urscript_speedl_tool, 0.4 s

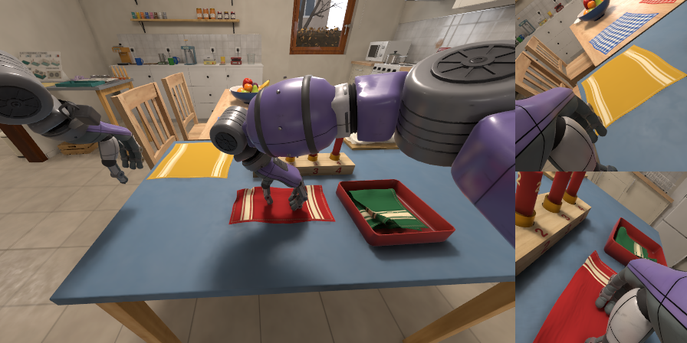R 60 320 333, 1 100 1, 100 -1 3, 40, tips 15 19 124, 21 75 125, 4 75 125, -13 75 121. L -295 232 338, 0 100 0, 3 0 -100, 40, tips 15 -19 125, 21 -75 125, 4 -74 126, -13 -75 122. Base. Camera 335, 0 57 82, 100 0 0

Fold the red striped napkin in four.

speedl(in_tool([0.000, 0.000, 0.000, 0.00, 0.00, 0.00]), a=5) # right
rq_move(184) # right
set_thumb([0.001, 0.020, 0.001]) # right
set_index([0.000, -0.017, -0.001]) # right
set_middle([0.000, -0.020, 0.000]) # right
set_ring([0.000, -0.019, 0.000]) # right
speedl(in_tool([0.000, 0.000, 0.000, 0.00, 0.00, 0.00]), a=5) # left
rq_move(148) # left
set_thumb([0.000, 0.000, 0.000]) # left
set_index([0.000, 0.000, 0.000]) # left
set_middle([0.000, 0.000, 0.000]) # left
set_ring([0.000, 0.000, 0.000]) # left
set_base([0.000, 0.000, 0.000])
